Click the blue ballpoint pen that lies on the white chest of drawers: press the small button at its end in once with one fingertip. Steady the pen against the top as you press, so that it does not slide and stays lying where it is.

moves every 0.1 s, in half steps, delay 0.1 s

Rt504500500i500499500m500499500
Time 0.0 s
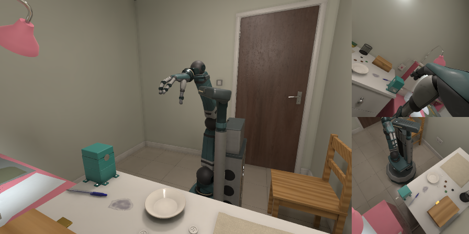C513 R495519437469588464435453441096t515488623i521606624m504606625e554568502

Rt520511500i500498500m500484500
Rt519520502i501485504m500479501
Rt515537502i502479504m499484502
Rt508534500i502479503m499489503
Rt505529498i501479501m499489502
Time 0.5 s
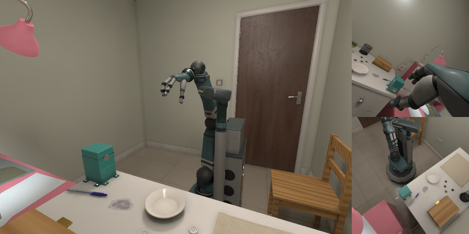C513 R495519437469588464435453441060t535513626i523589628m504587627e554568502

Rt506516497i499479498m500487501
Rt507508498i499481498m500486500
Rt508503498i498482497m501486499
Rt508501498i499485497m501486498
Rt509501497m501485497
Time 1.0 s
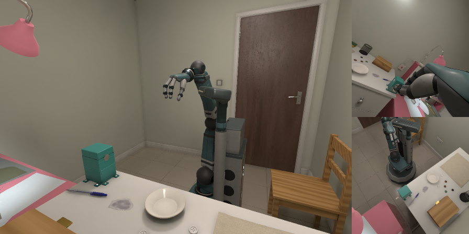C513 R495519437469588464435453441016t544535623i522562627m503570628e554568502

Rm500489498
hold
hold
R500494500t501500500e500494500
R500482500e500482500
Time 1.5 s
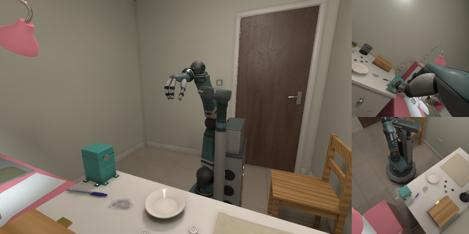C513 R495519437469588464435453441002t553536620i521552624m504555626e554568502

R500468500e500468500
R500454500e494458495
R500446500e487454486
R500452500e491456491
R500460500e502460501
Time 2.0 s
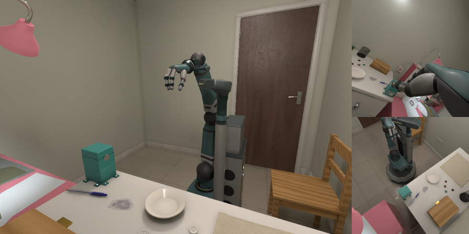C513 R495508437469588464435453441002t553536620i521552624m504555626e552559500

R500462500e503460504
R500464500e506462505
R500476500e515466515
hold
hold
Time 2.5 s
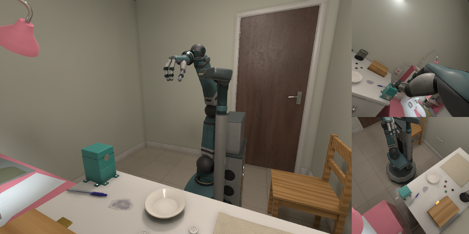C513 R495499437469588464435453441002t553536620i521552624m504555626e553548502

hold
hold
hold
R484504492500502500500
R463512480502504501500
R441522467503506499500
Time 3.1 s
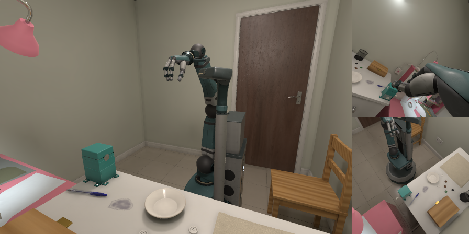C513 R494500437468588464435452441002t553536620i521552624m504555626e554548502

R427528455503506499500
R422534446504502500500
R427538441504500500500
R434540436504498500500
R439542432504496500500
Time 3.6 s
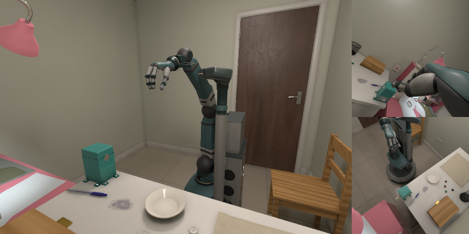C513 R477507426468589468432455442002t553536620i521552624m504555626e547547495

R445544428505494498500
R450546427505492498500
R456548425504492500500
R461550423504490500500
R467554422504490500500
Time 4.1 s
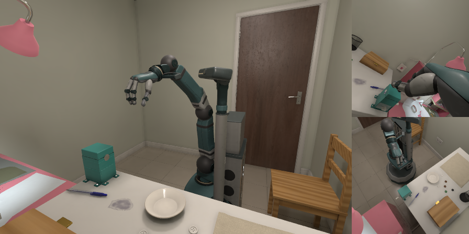C513 R460521404471591472435459435002t553536620i521552624m504555626e537547485

R469556421505490498500
R476558422505490498500
R477560423504490500500
R480564426504492500500
R481568429503492499500
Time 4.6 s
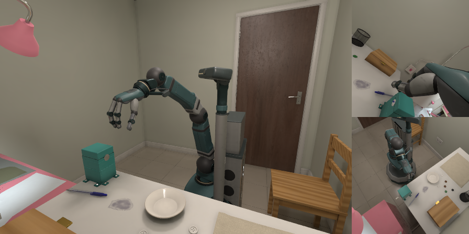C513 R452535385474593475441464428002t553536620i521552624m504555626e528549474

R482572432502494501500
R481576438502494501500
R477582449
R476582460
R479564475
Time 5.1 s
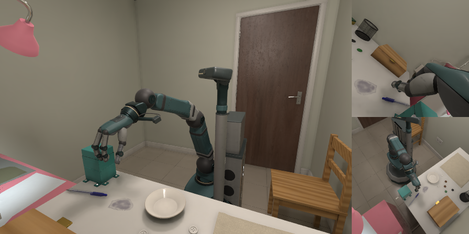C513 R445558365475594476445466423002t553536620i521552624m504555626e523552466

R482546486
R488530496500502500500
R493518501
R497506501
R499502502
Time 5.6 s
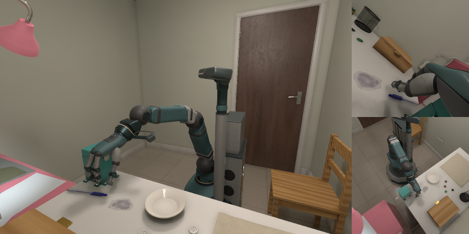C513 R441570362475594476445466424002t553536620i521552624m504555626e521553465

hold
hold
R500498500
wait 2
R500504500
R497520496501498503500
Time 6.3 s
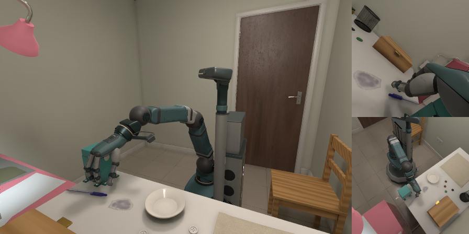C513 R441570362475594476445466424002t553536620i521552624m504555626e521553465

R497532494
R498534495501498503500
R500528500
R500518500500500500500
R500510500
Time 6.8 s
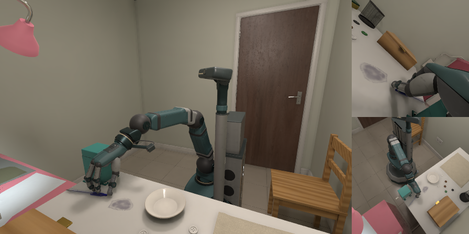C513 R441577361474594476447465423002t553536620i521552624m504555626e522553466

R500510500
R500512500m500499500
R500516500m501499499
R500518500m500499500
R500520500
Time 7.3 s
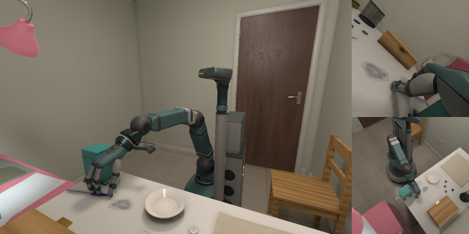C513 R441579361473593475447464423003t553536620i521552624m504556625e522552466

R499520497i499500500m500498500
hold
R499522497
Rm500499501
hold
Ri501501500m500498500
hold
Rt492505501
Ri501500500m500499500
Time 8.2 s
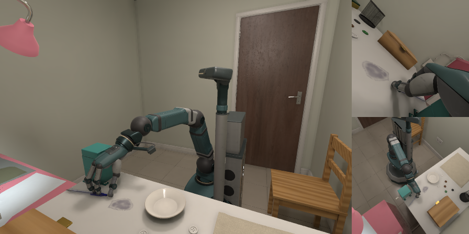C513 R441579361473593475447464423004t553536620i521553624m504557625e522552466

Rt492504501i500499500
Rt492502501i500498499
Rt492502501i499497499
Rt492503501i499497499
Rt492503501
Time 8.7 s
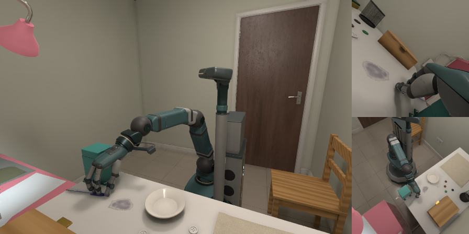C513 R441579361473593475447464423000t542541622i521552624m504557624e522552466

hold
Rt495501500
Rt499499500
hold
hold
hold
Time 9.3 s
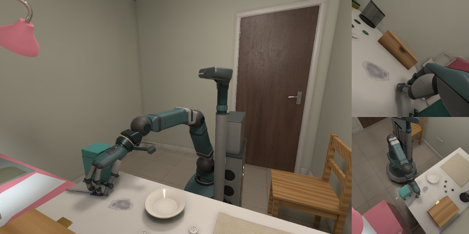C513 R441579361473593475447464423000t540542621i521552624m504557624e522552466

Rt504496499i501500500m500499500
Rt505496499m500499500
Rt505496498m500499500
Rt505494499m500500501
Rt505492500
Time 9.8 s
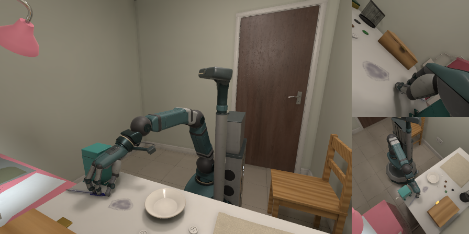C513 R441579361473593475447464423000t545540620i521552624m503557624e522552466

Rt505492500m500500501
Rt505496500
Rt505498499
Rt505500499
Rt506500498
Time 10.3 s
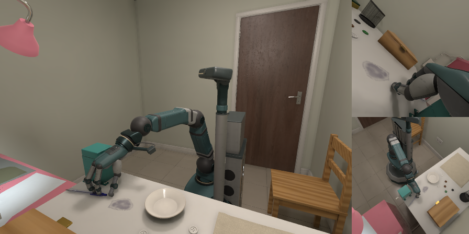C513 R441579361473593475447464423007t552533619i522552624m504557624e522552466

Rt506500498
Rt505500498
R498500499500500500500t505500498
R498490499501500498500t505500498m500500501
R498480499t505501498m500500499
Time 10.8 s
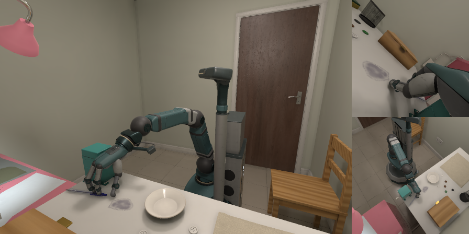C513 R441579361473593475447464423007t561533616i522552624m504557624e523552466

R500466500503500499500t503500499m500500499
R500458500t500499500
R500472500t498499501
R500490500
Rt498499501
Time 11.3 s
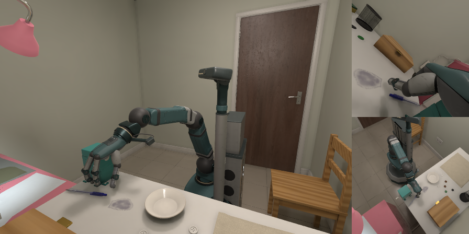C513 R441571361474594477446466423007t564533615i522552624m504557624e521553464

hold
R500496500t486497506i500512501m501509502
R503474504497502501500t456485509i499522501m501521502
R507452508496502500500t456473508i499536501m501527502
R517432520493502501500t470465503i499540500m500530501
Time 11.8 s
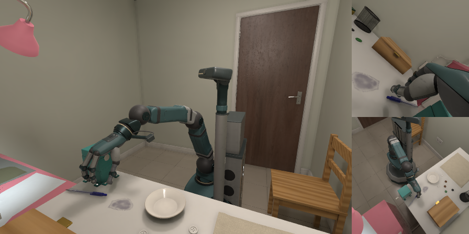C513 R441567361474593475446465424030t537524624i521567625m504570626e521553464

R524426531490504502500t488469499i500533499m500531500
R535432545487504502500t495480498
R543444556490504502500t497490498m500513499
R551454563490504502500m500504499
R551464563490502502500
